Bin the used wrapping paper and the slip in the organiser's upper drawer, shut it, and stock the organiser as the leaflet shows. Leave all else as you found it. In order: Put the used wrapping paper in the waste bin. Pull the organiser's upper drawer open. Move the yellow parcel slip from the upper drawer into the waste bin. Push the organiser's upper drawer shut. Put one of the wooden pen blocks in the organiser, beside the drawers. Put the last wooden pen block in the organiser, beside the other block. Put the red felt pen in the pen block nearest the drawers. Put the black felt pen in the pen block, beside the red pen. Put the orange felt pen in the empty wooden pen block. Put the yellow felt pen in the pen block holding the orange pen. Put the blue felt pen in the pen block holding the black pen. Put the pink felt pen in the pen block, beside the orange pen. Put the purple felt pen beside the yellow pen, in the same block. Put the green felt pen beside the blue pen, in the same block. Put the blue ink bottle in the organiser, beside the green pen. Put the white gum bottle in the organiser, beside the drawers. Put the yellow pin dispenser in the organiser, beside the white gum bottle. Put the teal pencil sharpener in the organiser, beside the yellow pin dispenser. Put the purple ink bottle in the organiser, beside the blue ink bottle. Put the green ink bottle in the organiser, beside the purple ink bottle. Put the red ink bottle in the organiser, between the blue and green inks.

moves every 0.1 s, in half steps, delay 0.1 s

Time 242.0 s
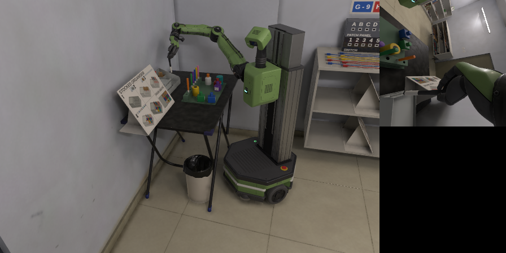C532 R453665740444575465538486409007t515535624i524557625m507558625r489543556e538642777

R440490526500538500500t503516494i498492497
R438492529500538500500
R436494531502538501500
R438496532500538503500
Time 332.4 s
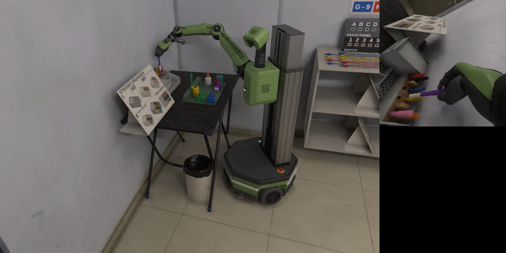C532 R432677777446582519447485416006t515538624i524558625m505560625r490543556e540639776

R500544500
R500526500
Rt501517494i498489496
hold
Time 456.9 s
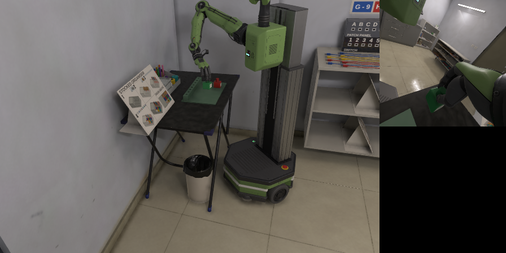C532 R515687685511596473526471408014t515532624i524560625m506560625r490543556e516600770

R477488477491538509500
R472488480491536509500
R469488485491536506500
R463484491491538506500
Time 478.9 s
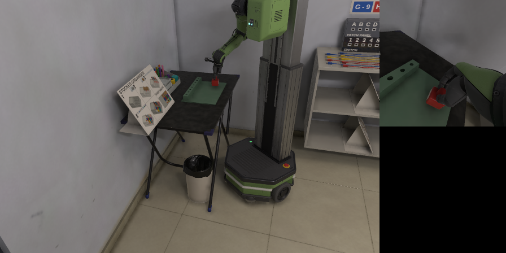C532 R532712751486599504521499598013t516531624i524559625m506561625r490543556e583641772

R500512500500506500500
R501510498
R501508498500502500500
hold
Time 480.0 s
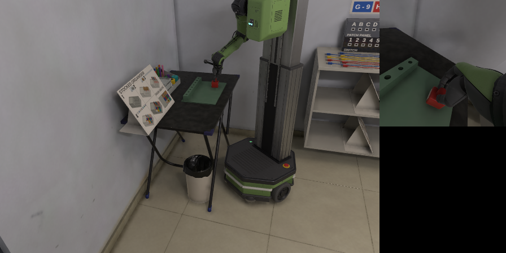C532 R532715751487599504525499597013t515531624i524559625m506561625r490543556e583644770

Rt501500500i500499500m500499500
Rt500499500i500501500m500501500
Rt500498500i500503500m500503500
Rt500497500i500504500m500504500
Rt500493500i500509500m500509500r500499502
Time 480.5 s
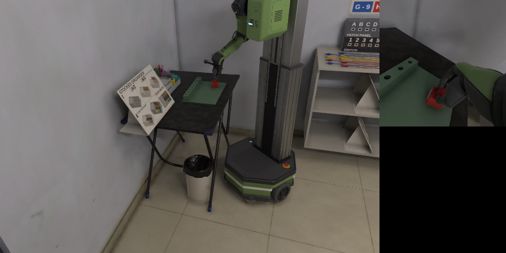C532 R532715751487599504525499597018t516529624i524561625m506562625r490543556e583644769

Rt500491500i500510500m500510500r500499505
Rt499494500i500508500r500499505
Rr500499506
Rr500499505
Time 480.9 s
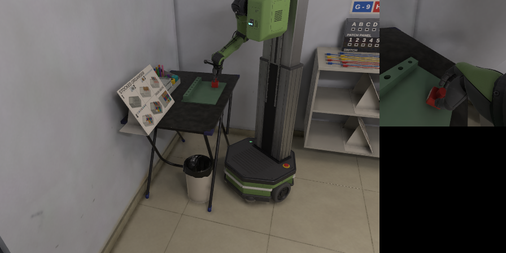C532 R532715751487599504525499597037t515521624i524572625m506573626r490542560e583644769

Rr500499504
hold
R500490500
R501474498502498501500
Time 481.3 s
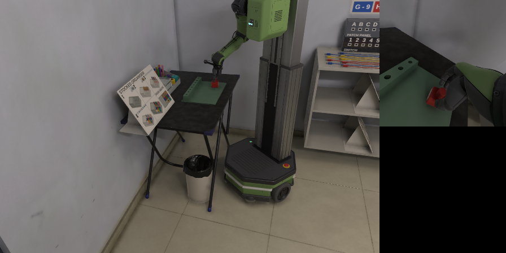C532 R532715751487599504525499597038t515520625i524573625m506574626r490540565e583644769

R501464498503496502500
R501466498
R501476498502498501500
R501488498
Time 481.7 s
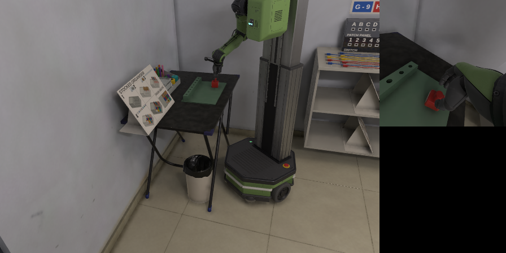C532 R532709750485599505523498597038t515520625i524573625m506574626r490540566e583641772

hold
hold
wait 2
R500512500500502500500
R499524502498506499500
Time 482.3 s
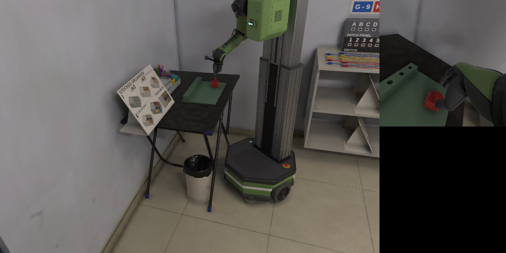C532 R532708750485599506523498597038t515520625i524573625m506574626r490540566e582641772

R499526502498506499500
R500522500498506499500
R500520500500506500500
R500518500500506500500
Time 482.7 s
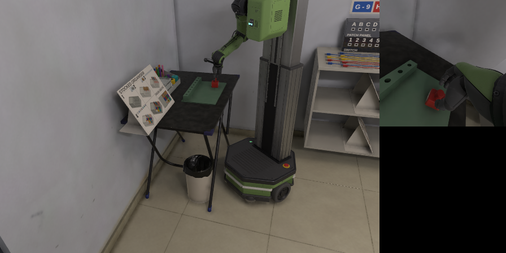C532 R532713750486599506526498596038t515520625i524573625m506574626r490540566e583643770

R501510498
R501504498500502500500
hold
hold
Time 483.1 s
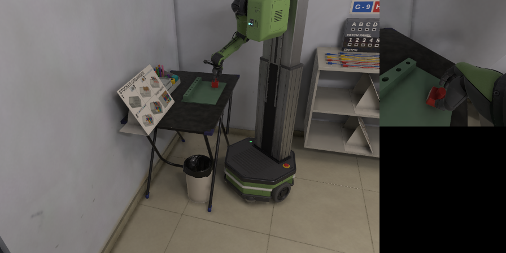C532 R532715750486599506529498596038t515520625i524573625m506574626r490540566e583645768

hold
Rt500506500i500495500m500494500
hold
Rt500505500i500495500m500494500
Rt500505500i500495500m500494500
Rt500504500i500495500m500494500
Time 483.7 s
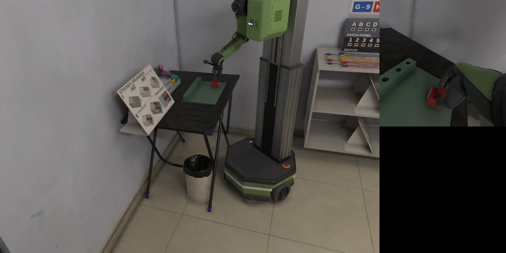C532 R532715750486599506529498596027t515525625i524568625m506568626r490540566e583645768

Rt500505500i500495500m500494500
Rt500505500i500495500m500494500
Rt500502500i500495500m500499500
Rt500499500m500500499
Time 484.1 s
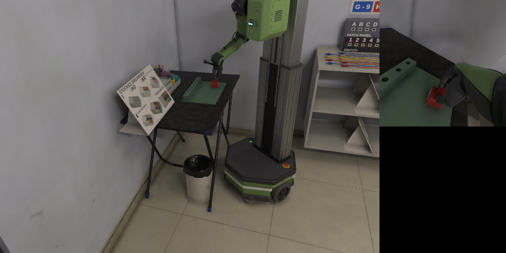C532 R532715750486599506529498596017t515530625i524562625m506562626r490540566e583645768

Rt501509497i499497498m500494497
Rt501518494i498494497m500491496r500500497
hold
R500488500500498500500t501516495r500500497
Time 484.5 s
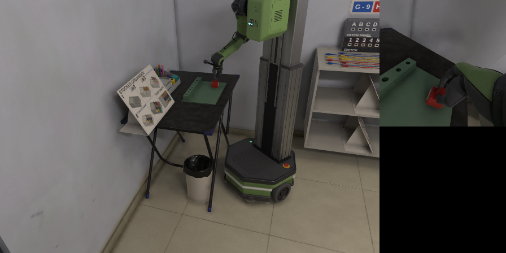C532 R532715750486599506529498596015t515531624i524561625m506561625r490540565e583645768

R501468498502494501500i499493498r500500497
R501454498503492502500
R501452498503492502500r500500497
R501464498t501517495m499491497r500501497
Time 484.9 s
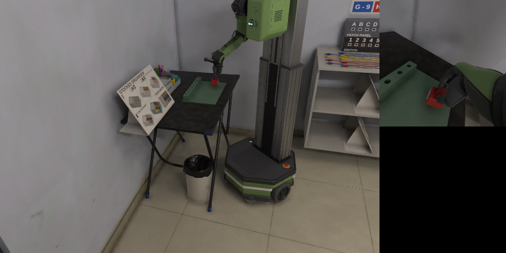C532 R532710750485599507526498597014t515531624i524560625m507561625r490540561e583642771

R501482498502498501500t502520494i498491497m499490496
Rt502521493i498490497m499489495r500501498
Rr500501498
hold
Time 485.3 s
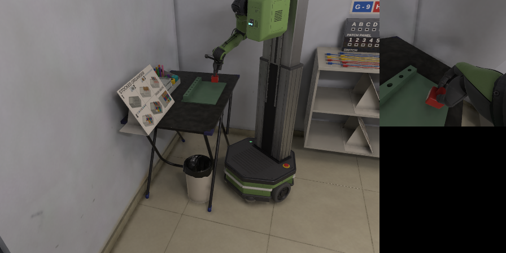C532 R532705750484598507524497597014t515532624i524561625m506561626r490542558e582640773

Rm500489495r500501499
hold
hold
R482490494500496503500
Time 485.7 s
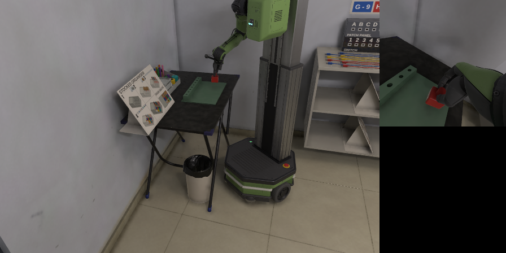C532 R532705750484598507524497597014t515532624i524560625m506560625r490543556e582640773

R461480489500492507500
R432478486500490510500
R409482487502490511500
R395486492505492511500
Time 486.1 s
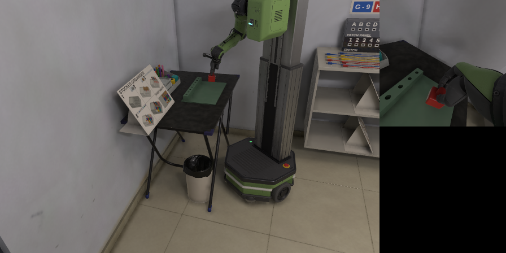C532 R525702748480598507520497598014t515532624i524560625m507560625r490543556e577641773

R389490497506494509500
R387488503507498507500
R387484508508500506500
R389480512508502503500
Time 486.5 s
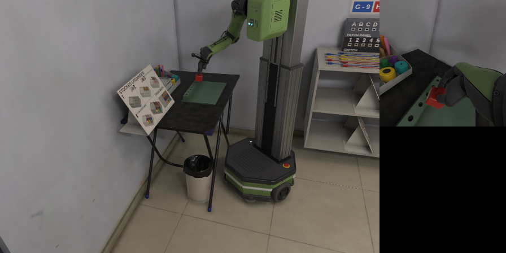C532 R501700748473596510516494599014t515532624i524560625m507560625r490543556e562645768

R389478515508504503500
R391472519507506500500
R393466520506508499500
R396460522504512498500
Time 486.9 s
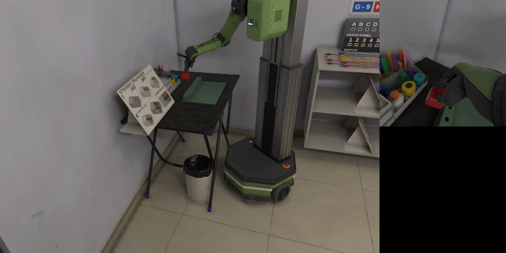C532 R478695751473595516519489598014t515532624i524560625m507560625r490543556e546647761

R398454526501512496500
R402446528497514493500
R405440531494516491500
R413436529490516490500
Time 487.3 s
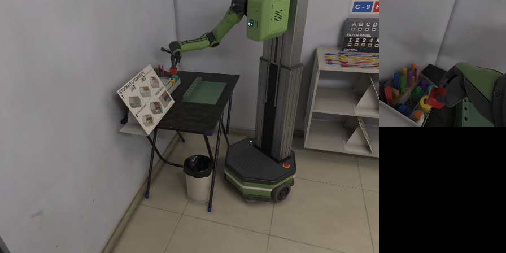C532 R456686756479596518527488595014t515532624i524560625m507560625r490543556e527644752

R426434528485514490500
R445442522485512490500
R465456515487508494500
R484476508492504497500
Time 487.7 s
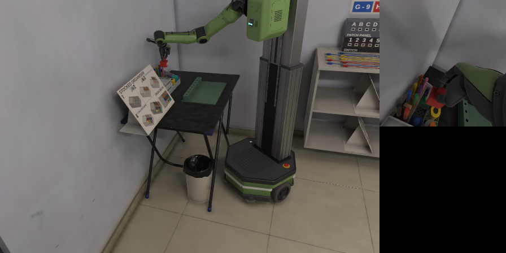C532 R441674762489599511537494593014t515532624i524560625m507560625r490543556e510633744

hold
hold
hold
hold
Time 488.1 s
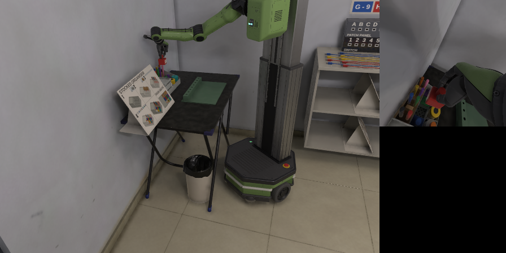C532 R439671763490599508538496592014t515532624i524560625m507560625r490543556e507630743

R501502498
R500512500e500514500
R500528500e500530500
R500542500e500542500
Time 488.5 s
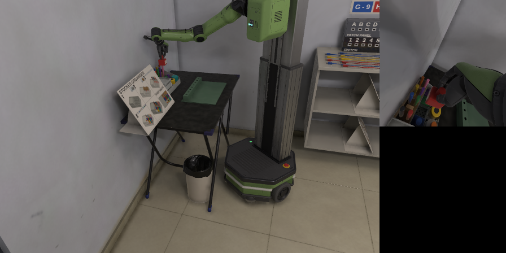C532 R439673763490599508538496592014t515532624i524560625m507560625r490543556e507631743

R500552500e501546498
R501552498e501546498
R501544498e500544500
R500540500e500544500
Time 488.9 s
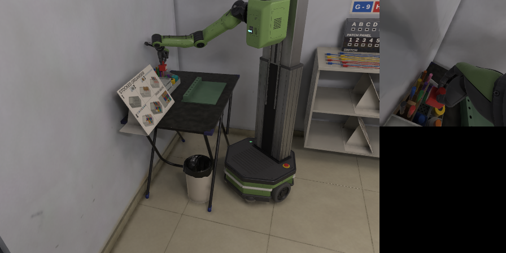C532 R439684763490599508538496592014t515532624i524560625m507560625r490543556e508640743

R500542500e500544500
R500542500e502544501
R501542498e502544501
R503540500e502544501
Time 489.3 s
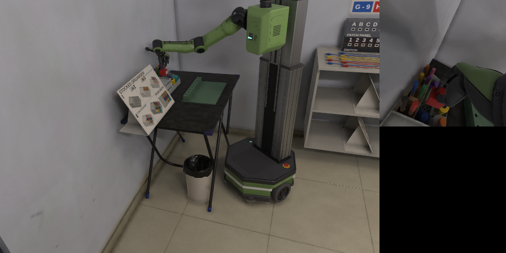C532 R439693763490599508538496592014t515532624i524560625m507560625r490543556e508650743

R500540500e500542500
R500532500e499540502
R500518500e498528503
hold
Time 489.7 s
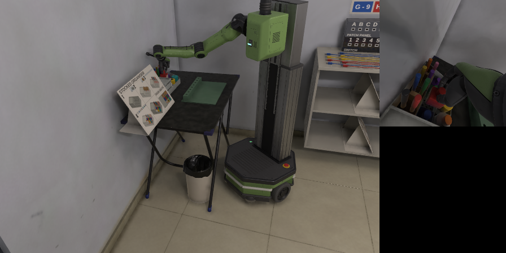C532 R439700763490599508538496592014t515532624i524560625m507560625r490543556e508658743

hold
hold
R501500498500500500500
hold
R501502498500502503500t501521493i498490496m499490496
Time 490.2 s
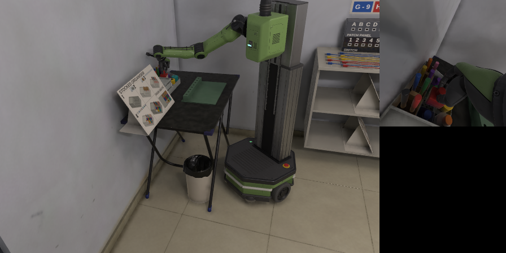C532 R439700763490599508538496592014t515532624i524560625m507560625r490543556e507660743

R505506496504504508500
R507510497506504509500
R507512497504502508500
R503510500502502504500
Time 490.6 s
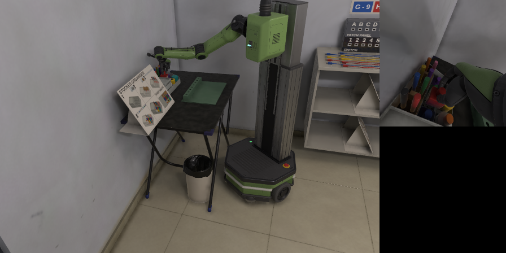C532 R439702763486598511540496591013t515532624i524560625m506561626r490543556e509661744

R501506498
hold
hold
hold
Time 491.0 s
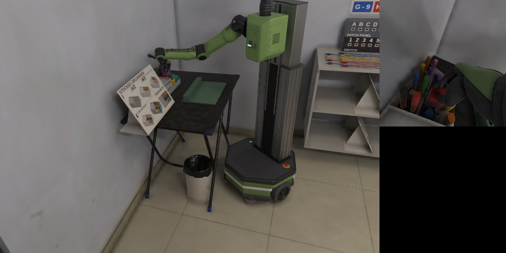C532 R440703762485598512541496591013t515532624i524560625m506561626r490543556e510662744

hold
R499498502
R498498503498502499500
R496500502
R497500500498502499500
R499500502498502499500
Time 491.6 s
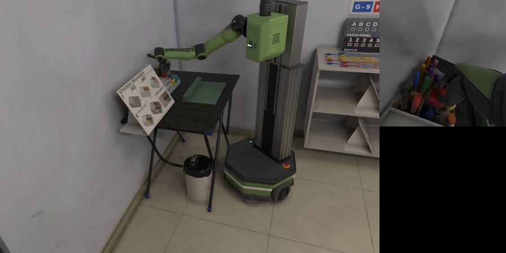C532 R439703763485598511542496591013t515532624i524560625m506561626r490543556e509662743

R499498502497502498500
R499498502
R497500500498502499500
R498500503498502499500
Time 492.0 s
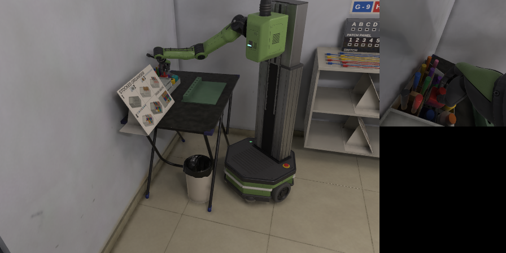C532 R439703763487599510543497590013t515532624i524560625m506561626r490543556e508661743

hold
R498498503498500499500
R498500503497502498500
R499502502
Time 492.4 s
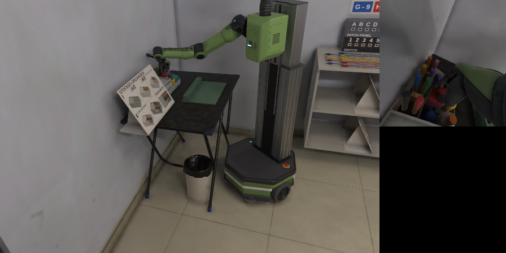C532 R438703764488599508544498590013t515532624i524560625m506561626r490543556e507660742

R500506500
R500510500
R500512500
R500514500
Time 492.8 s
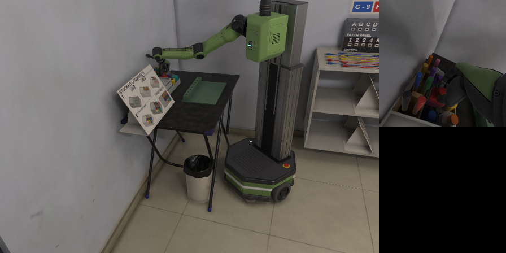C532 R438705764489599507545499589013t515532624i524560625m506561626r490543556e506660741

R500512500500500500500
R500508500
hold
hold
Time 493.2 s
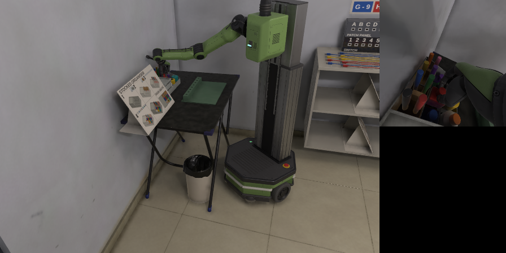C532 R438707764488599507545499589013t514532624i524560625m506561626r490543556e506660741

hold
R498498499500500500500
hold
hold
hold
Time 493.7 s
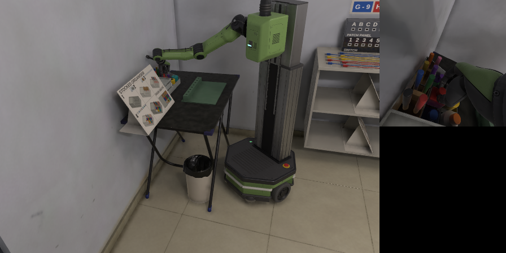C532 R438707764488599507545499590013t514532624i524560625m506561626r490543556e506660741

R501502498502500501500
R501506498500500503500
R500510497500500503500
R498510499
R500510500
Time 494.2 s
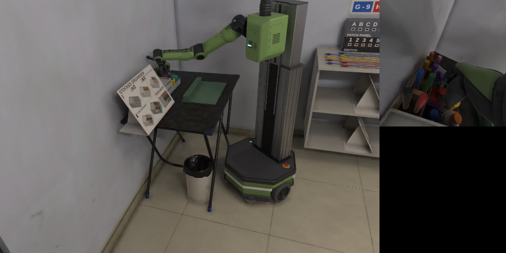C532 R438708764487599507545499590013t514532624i524560625m506561626r490543556e507661741

R500508500
R501506498
hold
hold
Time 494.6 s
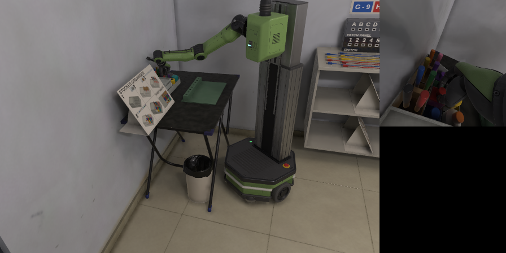C532 R438710764487599507545500590013t514532624i524560625m506561626r490543556e507661740

hold
hold
hold
R499498502
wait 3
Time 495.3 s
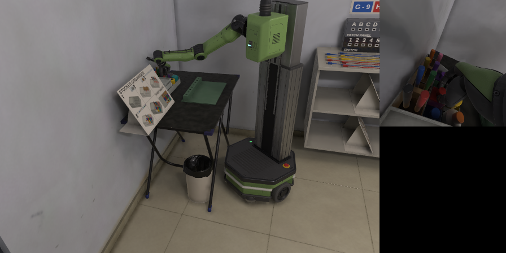C532 R438710764487599507545500590013t514532624i524560625m506561626r490543556e507661740

R500488500502502501500
R498478499
R498474499500504500500
R500476497
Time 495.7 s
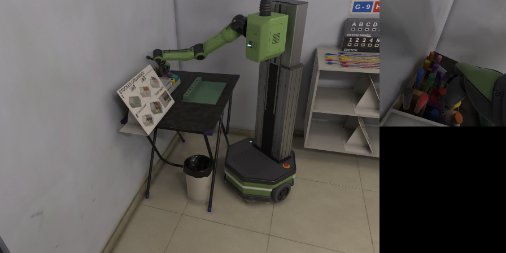C532 R438708764486599508545499589013t514532624i524560625m506561626r490543556e507661741

R500476500500504500500t504521493
R500478500
R500484500
hold
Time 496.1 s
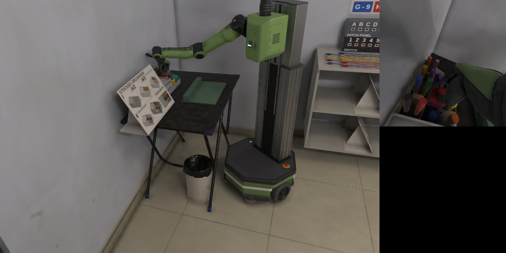C532 R437703764487599508547499588013t515532624i524560625m506561626r490543556e506659741

hold
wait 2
R500500500502500501500
hold
R501500498502500504500
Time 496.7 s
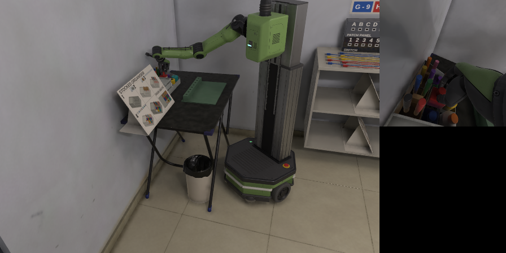C532 R437703764486599508547499588013t515532624i524560625m506561626r490543556e506659741

hold
R501500498503498502500
hold
R501500498502498501500
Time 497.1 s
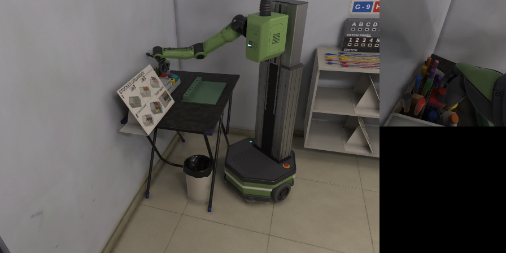C532 R438703764485598510547499588013t515532624i524560625m506561626r490543556e507660742

R501500498502500504500
R501500498502500504500
hold
R500500500502498501500
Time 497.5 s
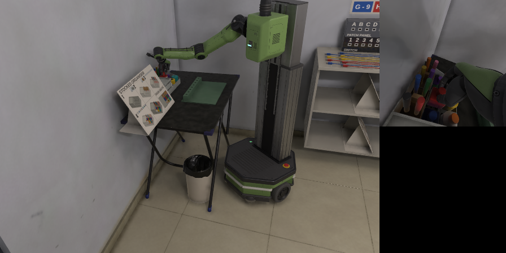C532 R438703764483598511546498589013t515532624i524560625m506561626r490543556e508661742

R500500500502498504500
hold
R501500498
R501500498502498501500
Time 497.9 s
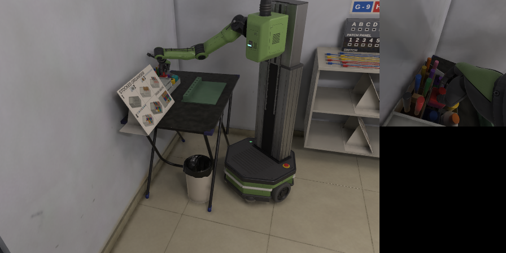C532 R438703764481598512546498589013t515532624i524560625m506561626r490543556e509661743

R501500498502498504500
hold
R501500498502500504500
hold
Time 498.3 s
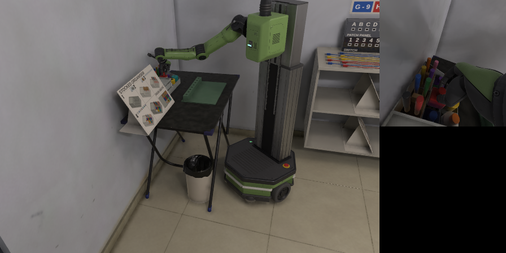C532 R438703763480597513545498589013t515532624i524560625m506561626r490543556e509662744

R501500498500498503500
R500500500500498503500
R500500500502498504500
R500502500
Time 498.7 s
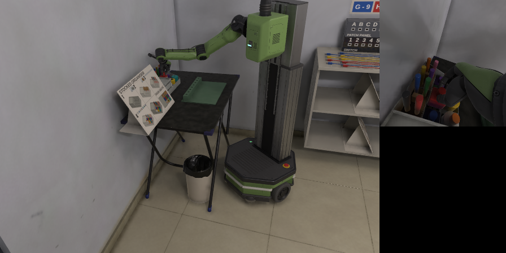C532 R438703763478597514544497590013t515532624i524560625m506561626r490543556e510663744

R500506500
R498512499
R497514500
R499514502499500502500
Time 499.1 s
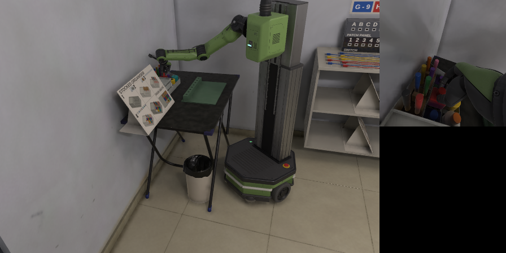C532 R438705763477596514544498590013t515532624i524560625m506561625r490543556e511663744

R500512500
R500508500
hold
hold
